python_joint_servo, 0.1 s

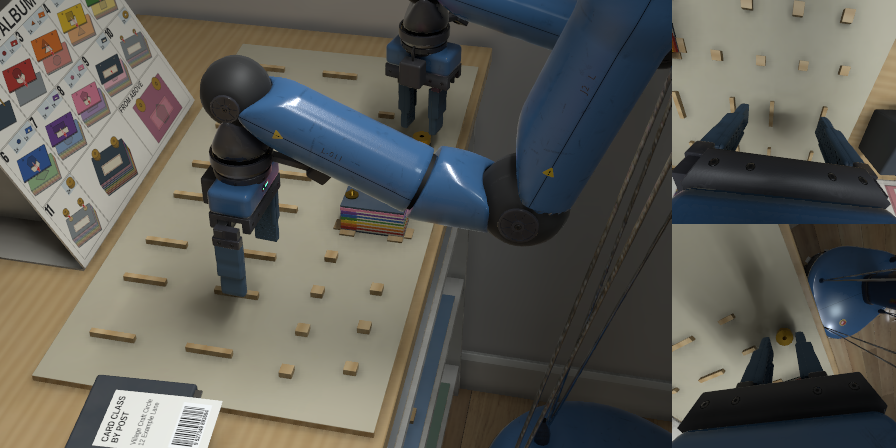R joints -7 -8 116 0 -108 -70, 377 -179 49, 0 0 -100, -97 22 0, 33. L joints 1 11 102 0 -113 -4, 494 226 93, 0 0 -100, 4 100 0, 94. Torso joints 730. Base. Camera 105 1167 918, 23 -76 -61, -96 -27 -2
right.servo_j([-0.123, -0.141, 2.028, 0.000, -1.886, -1.224])
right.gripper.move(0.033)
left.servo_j([0.026, 0.197, 1.781, 0.001, -1.976, -0.067])
left.gripper.move(0.094)
torso.move(0.730)
base.move(0.000, 0.000, 0.000)

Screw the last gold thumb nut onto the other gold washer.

right.servo_j([-0.124, -0.147, 2.011, 0.000, -1.862, -1.222])
